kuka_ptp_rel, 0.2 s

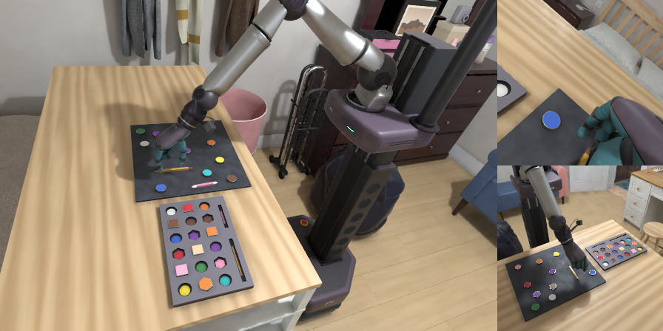R joints 18 62 16 80 44 6 -66, 696 -24 960, 1 7 -100, 99 17 2, 29, tips 15 16 124, 15 78 125, 6 44 74, -10 40 66, -22 39 59. Torso joints 852. Base. Camera 788 699 1591, -34 -69 -64, -93 33 14

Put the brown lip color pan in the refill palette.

PTP_REL {A1 2.93, A2 1.60, A3 -2.16, A4 -4.41, A5 -1.40, A6 5.80, A7 -2.66}
GRIP(29.4)
